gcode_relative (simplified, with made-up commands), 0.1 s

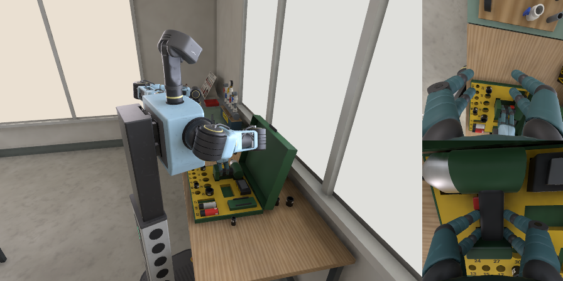R 355 138 69, 12 1 -99, -33 -94 -5, 34, tips 18 -26 130, 19 24 131, -19 24 130, -19 -25 131. L 334 430 236, 0 0 -100, 99 -17 0, 61, tips 18 39 131, 19 -39 131, -19 -39 131, -19 39 131. Base. Camera -221 -790 812, 42 79 -45, 88 -48 -1

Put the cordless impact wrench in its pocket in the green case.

T1 G91 G1 X-0.2 Y-0.5 Z-1.5 A-0.6 B-0.1 C0.2 S18.6
T2 G91 G1 X0.0 Y0.0 Z0.0 A0.0 B0.0 C0.0 S61.8
